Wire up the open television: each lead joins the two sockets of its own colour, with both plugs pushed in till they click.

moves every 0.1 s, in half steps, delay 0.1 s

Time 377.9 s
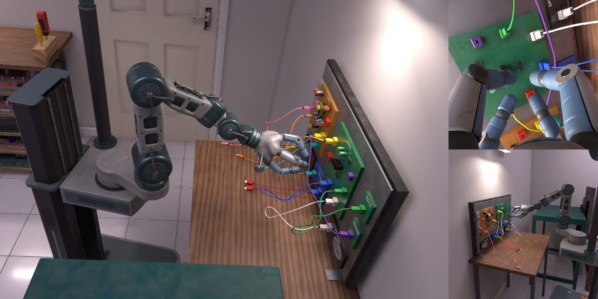C538 R579688483592540493488544589033t500474658i526500658m500526657r473500657e460625475

R508534551516478510500
R507526541514482509500
R504516527
hold
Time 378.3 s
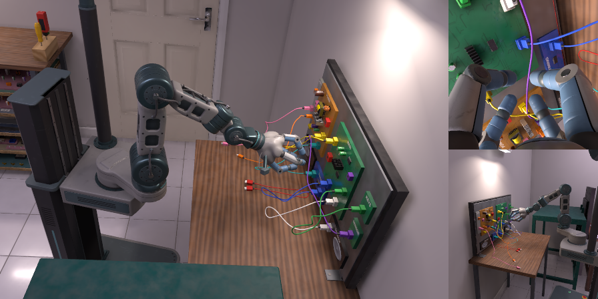C538 R581696497587547514469531590033t500474658i526500658m500526657r473500657e466625474

hold
hold
hold
R510500513500506503500t500503499i496500498m500497499r503500499
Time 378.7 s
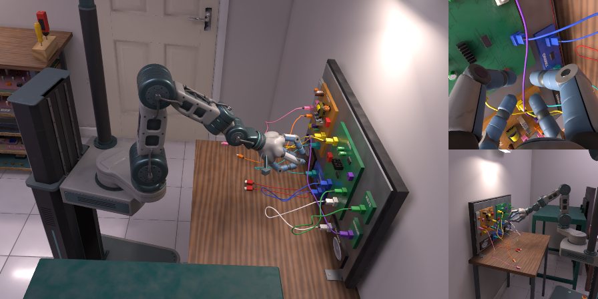C538 R581697498587547516467530590033t500474658i526500658m500526657r473500657e466625474

R523502525497512506500t500510496i484500493m500486494r514500494
R530504535494518508500t500504499i494500498m500495499r505500499
R531504537494520508500t500510495i485500493m500485493r515500493
R530506527496516504500t500499500i502500501m500501501r499500501
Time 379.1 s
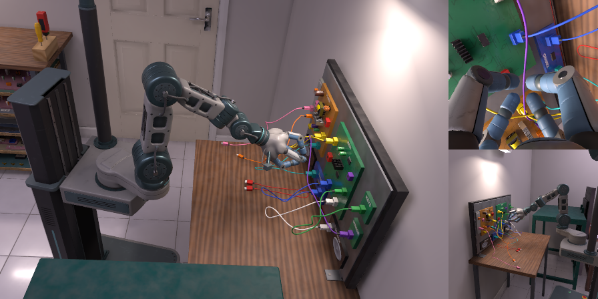C538 R585698502586551509473530591018t500481655i517500654m500518654r482500654e471626480

R530512516497510503500t500496502i507500503m500506503r494500503
R527514507t500493504i511500505m500510505
R521512501
R511506500i503500502
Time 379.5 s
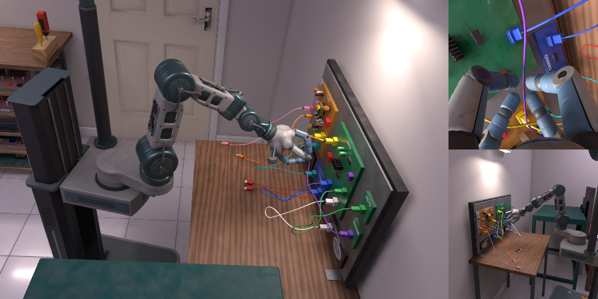C538 R591700506585553501479531593023t500478656i520500656m500520656r479500656e478627487

Rr499500501
R500500500
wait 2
R503502500
R504504501
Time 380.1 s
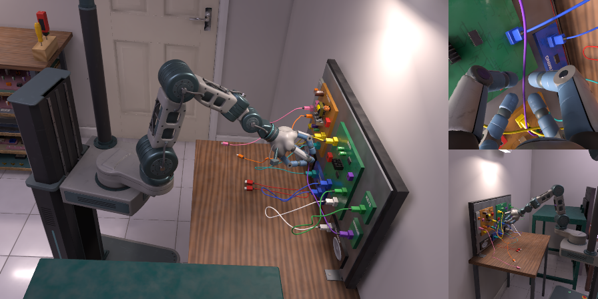C538 R592701506585553501479531593027t500477657i523500658m500523657r476500658e480627488

R504504501
hold
hold
Rt500509500i490500500
Rt500514500
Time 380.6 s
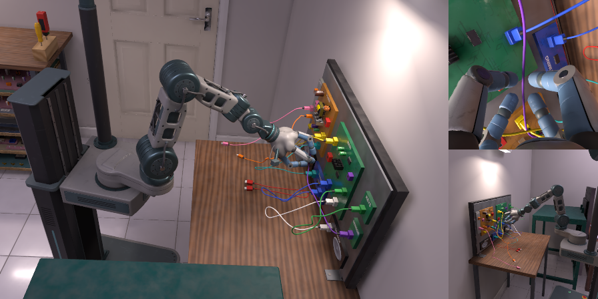C538 R593702506585553501479531593027t500477657i523500658m500523657r476500658e481627488

Ri490500500
Ri490500498
hold
hold
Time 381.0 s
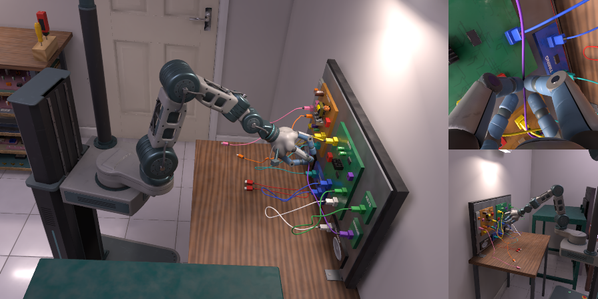C538 R593702506585553501479531593016t500489658i514500658m500523657r476500658e481627488

hold
hold
hold
R496492487
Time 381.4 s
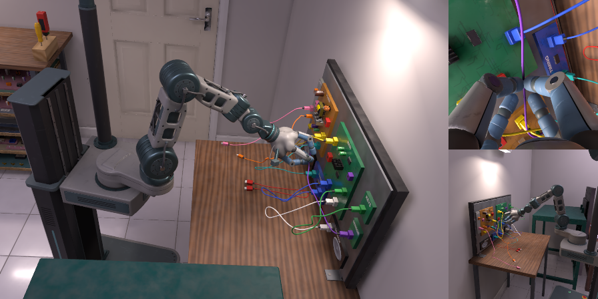C538 R593702506585553501479531593015t500489658i513500658m500523657r476500658e481627488

R490486476
R486482469
R486482469
R487480470
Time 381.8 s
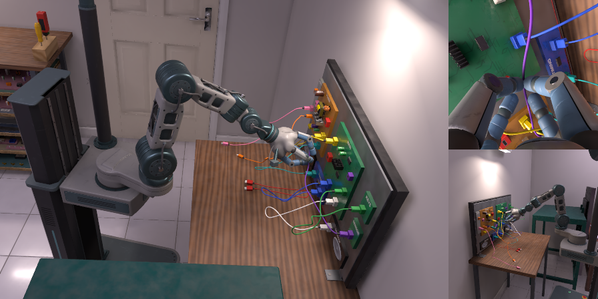C538 R591699502585553501479531593015t500489658i513500658m500523657r476500658e478627485

R489480469
R489480469
R489480469
R489480469
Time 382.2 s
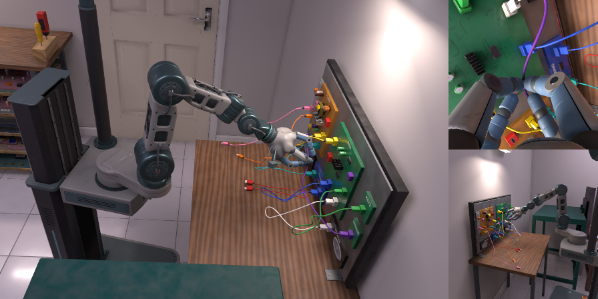C538 R589695496585553501479531593015t500489658i513500658m500523657r476500658e472626481

R489480469
R489480472
R490482476
R494490486
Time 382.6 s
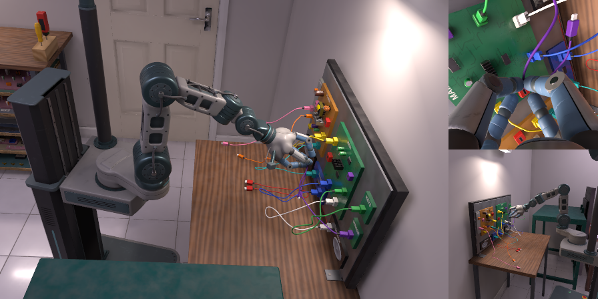C538 R586691489585553501479531593015t500489658i513500658m500523657r476500658e467625477

R500496494
hold
R500500500
hold
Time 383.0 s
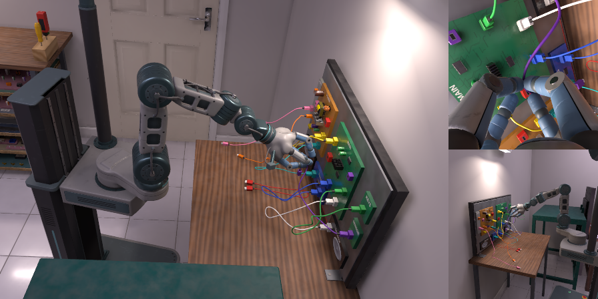C538 R586690487585553501479531593015t500489658i513500658m500523657r476500658e466625476

hold
hold
hold
hold
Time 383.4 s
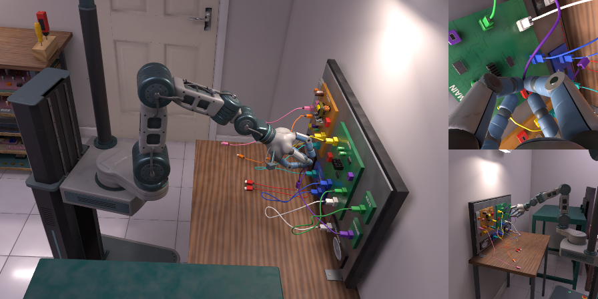C538 R586690487585553501479531593015t500489658i513500658m500523657r476500658e466625476

hold
hold
hold
hold
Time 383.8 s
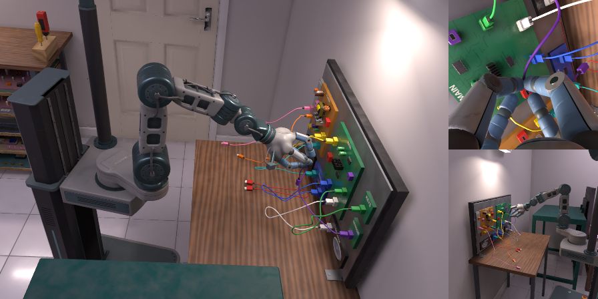C538 R586690488585553501479531593015t500489658i513500658m500523657r476500658e466625476

hold
hold
hold
hold
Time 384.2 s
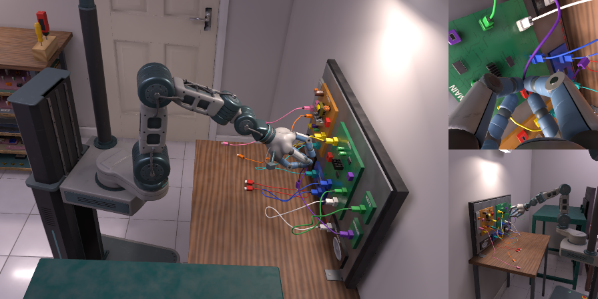C538 R586690488585553501479531593015t500489658i513500658m500523657r476500658e466625476

hold
hold
hold
hold
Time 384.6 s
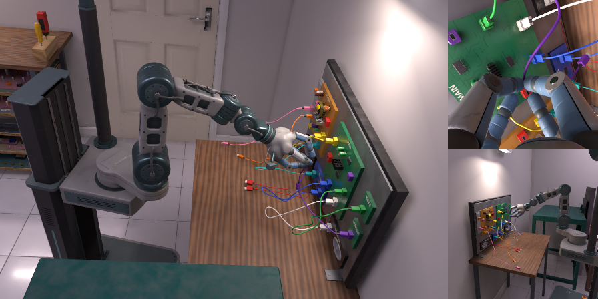C538 R586690488585553501479531593015t500489658i513500658m500523657r476500658e466625476

hold
hold
hold
hold
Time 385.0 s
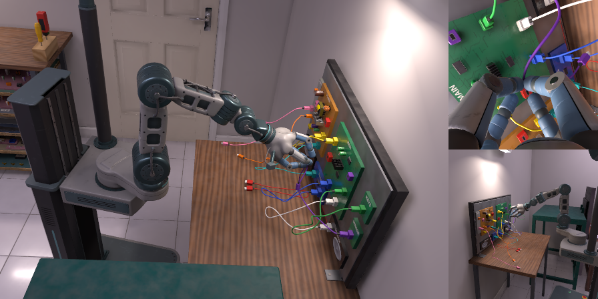C538 R586690488585553501479531593015t500489658i513500658m500523657r476500658e466625476

hold
R487490496500496508500
R472480491499490516500
R458470486497486523500
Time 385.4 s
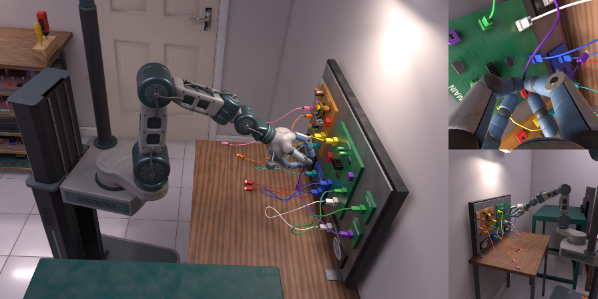C538 R585689488584555502478531592016t500489658i513500658m500523657r476500658e465625475

R448468484497484531500
R443474483497482534500
R442480479497480534500
R441488474497480534500
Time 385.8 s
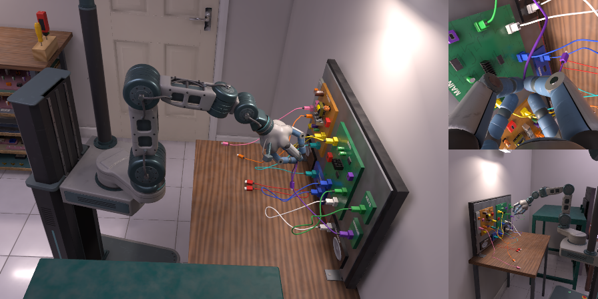C538 R574684485571570509462527588016t500489658i513500658m500523657r476500658e457625472

R441496472496480535500
R441504472496480535500
R442510470497480537500
R442518470499480535500
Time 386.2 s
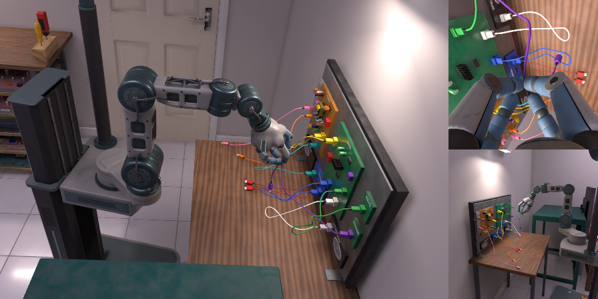C538 R561683479550585515444518581016t500489658i513500658m500523657r476500658e457625469

R446528469497480534500
R453540473497482531500
R460550474497484528500
R468558479497488525500
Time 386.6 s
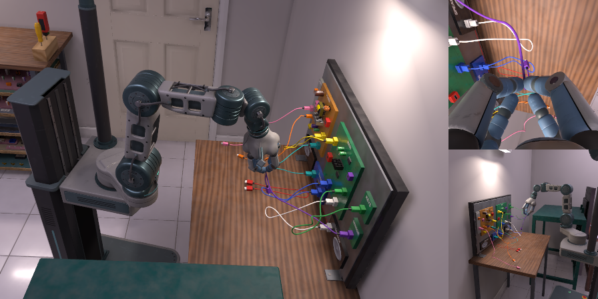C538 R550687474530594518432507573015t500489658i513500658m500523657r476500658e462626465

R473560479497488523500
R475560480499488521500
R475558480499490518500
R477552483497492517500
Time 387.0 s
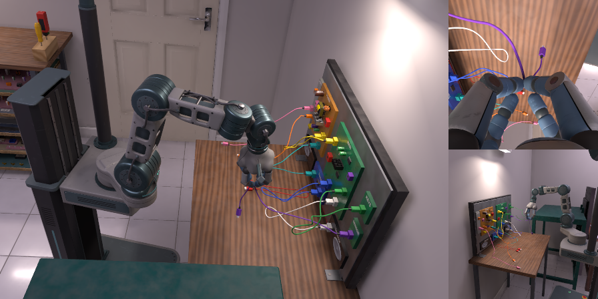C538 R543701469509598518425494565015t500489658i513500658m500523657r476500658e468627463

R482542487497492514500
R490524493
R497508497500498503500
hold
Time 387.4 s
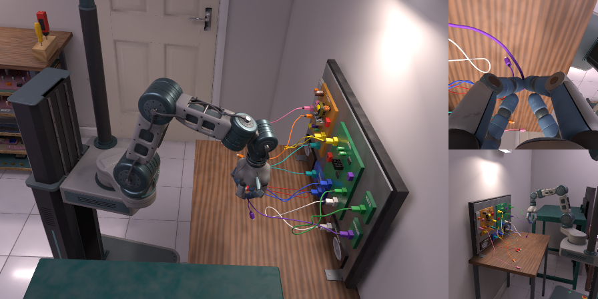C538 R539710466498598517422488561015t500489658i513500658m500523657r476500658e472628461

hold
hold
hold
hold
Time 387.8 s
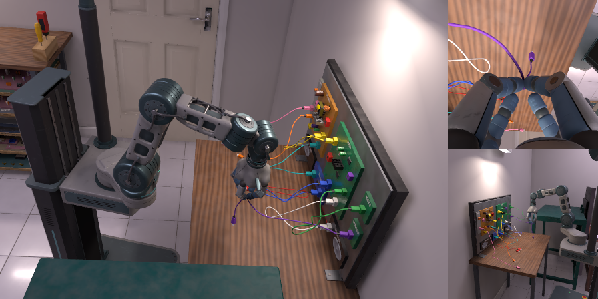C538 R539710466498598518422487561015t500489658i513500658m500523657r476500658e472628461

hold
hold
hold
hold
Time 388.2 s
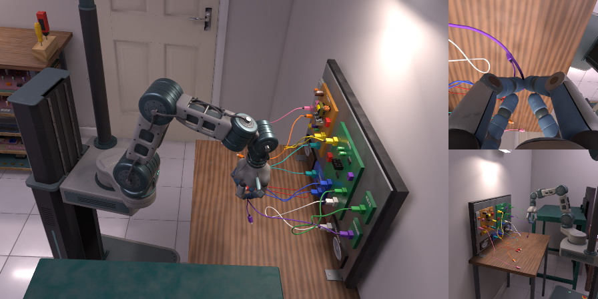C538 R539710466498598518422487561015t500489658i513500658m500523657r476500658e472628461

hold
hold
hold
hold
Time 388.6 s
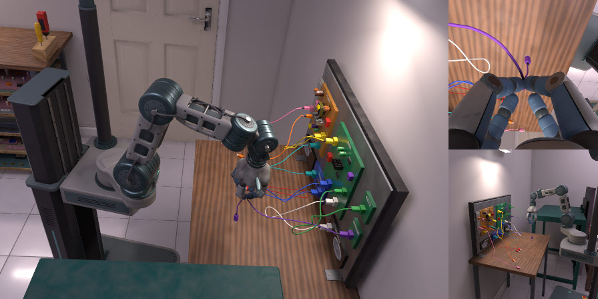C538 R539710466498598518422488561015t500489658i513500658m500523657r476500658e472628461

hold
hold
hold
hold
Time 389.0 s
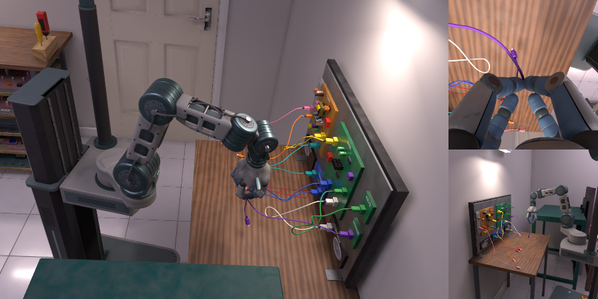C538 R539710466498598518422488561015t500489658i513500658m500523657r476500658e472628461

hold
hold
hold
hold
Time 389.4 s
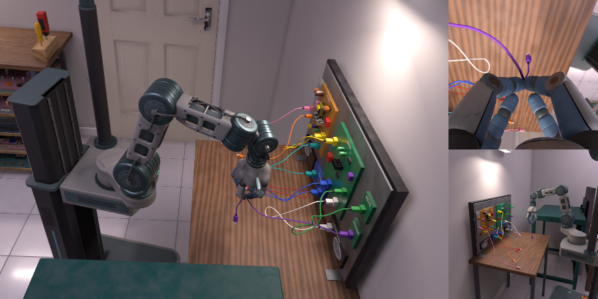C538 R539710466498598518422488561015t500489658i513500658m500523657r476500658e472628461

hold
hold
hold
hold
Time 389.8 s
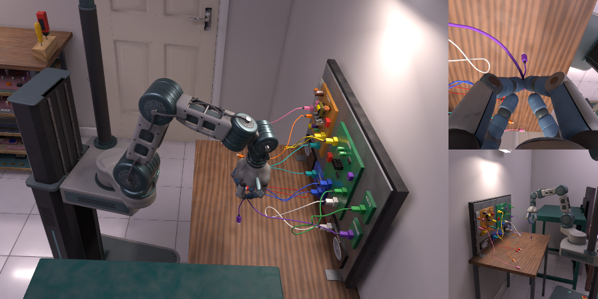C538 R539710466498598518422487561015t500489658i513500658m500523657r476500658e472628461

hold
hold
hold
hold
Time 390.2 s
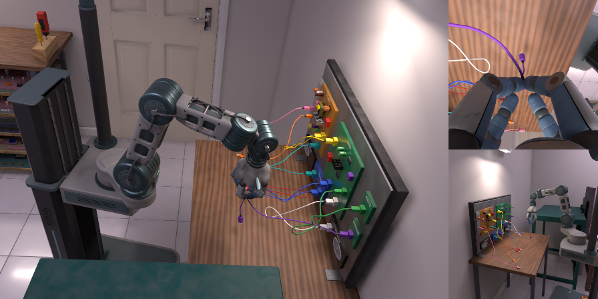C538 R539710466498598518422488561015t500489658i513500658m500523657r476500658e472628461

hold
hold
hold
hold
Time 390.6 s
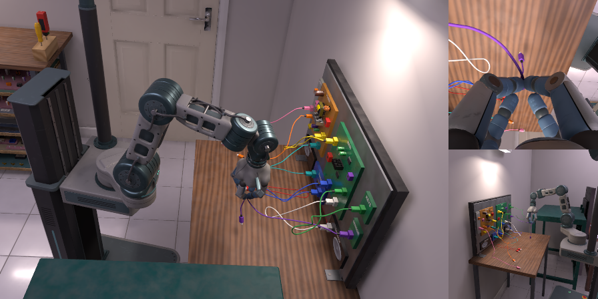C538 R539710466498598518422488561015t500489658i513500658m500523657r476500658e472628461

hold
hold
R497518500
R497536500
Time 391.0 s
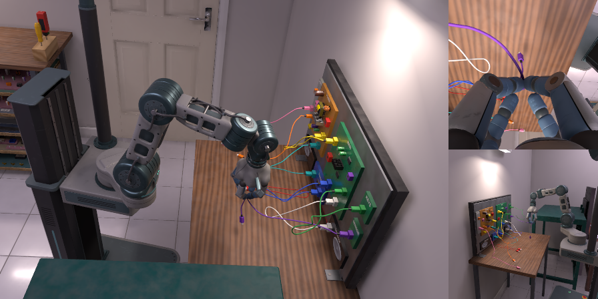C538 R539710466498598518422488561015t500489658i513500658m500523657r476500658e472628461

R499546499499502499500
R500546497
R499546490
R501542479
